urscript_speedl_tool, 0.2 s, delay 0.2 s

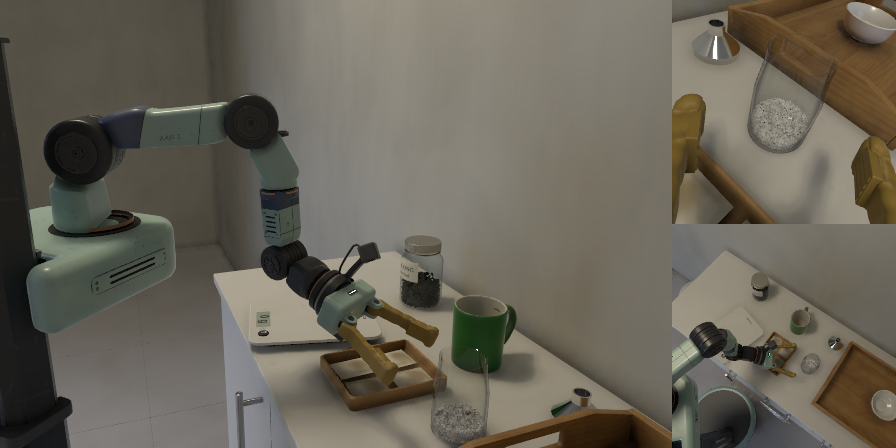R 96 354 639, 76 38 -53, -58 0 -82, 100. Camera 439, 0 27 96, 100 -1 0

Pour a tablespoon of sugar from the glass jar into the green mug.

speedl(in_tool([-0.003, 0.004, 0.086, 0.00, 0.00, 0.00]), a=5)
rq_move(0)
